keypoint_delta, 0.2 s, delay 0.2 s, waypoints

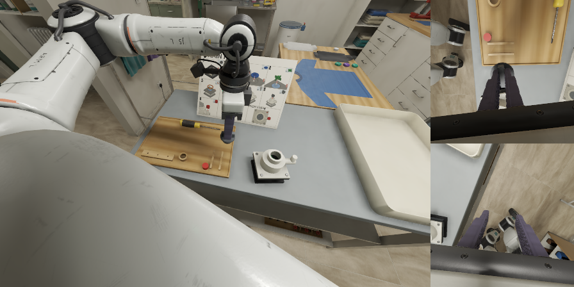R 415 261 -15, 0 100 0, 9 0 -100, 56. L 40 349 311, -1 100 0, 7 1 100, 11. Base. Head 32 52. Camera 527, 0 79 61, 100 0 0

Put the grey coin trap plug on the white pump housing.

R500500500500501500500501500 L607501469500499489504500511 B499500500
